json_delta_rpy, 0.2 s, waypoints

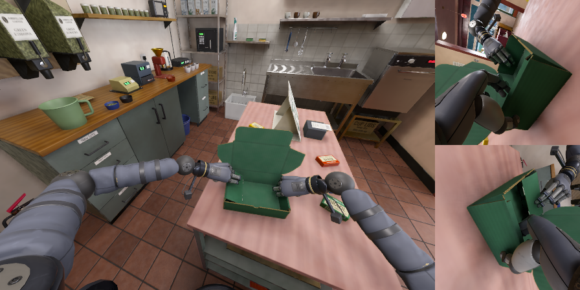R 544 -173 39, 50 10 -86, -25 97 -3, 7, tips 14 36 122, 23 59 125, 5 55 122, -10 44 55, -22 41 51. L 531 56 69, 50 -32 -80, 12 95 -30, 45, tips 15 -17 124, 23 -77 125, 6 -77 125, -10 -40 66, -22 -39 59. Base. Camera 129 20 599, 75 17 -64, 23 -97 0

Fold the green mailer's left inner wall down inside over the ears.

{"right": {"position": {"x": 1.1, "y": 0.7, "z": -10.9}, "rotation": {"roll": 0.4, "pitch": 0.4, "yaw": 0.2}, "grip": 0.00, "thumb": {"thumb_x": 6.7, "thumb_y": 32.8, "thumb_z": -16.6}, "index": {"index_x": -2.8, "index_y": -16.7, "index_z": -7.3}, "middle": {"middle_x": 0.3, "middle_y": -10.6, "middle_z": -5.8}, "ring": {"ring_x": 0.4, "ring_y": -0.9, "ring_z": 1.1}, "little": {"little_x": 0.4, "little_y": 0.0, "little_z": 0.2}}, "left": {"position": {"x": -1.2, "y": -1.9, "z": -9.2}, "rotation": {"roll": 6.7, "pitch": -0.6, "yaw": 3.7}, "grip": 0.48, "thumb": {"thumb_x": -0.5, "thumb_y": -0.7, "thumb_z": -0.2}, "index": {"index_x": 0.9, "index_y": 0.4, "index_z": 0.3}, "middle": {"middle_x": 0.0, "middle_y": -1.1, "middle_z": 0.1}, "ring": {"ring_x": -0.1, "ring_y": -0.1, "ring_z": -0.3}, "little": {"little_x": 0.2, "little_y": 0.0, "little_z": 0.1}}}
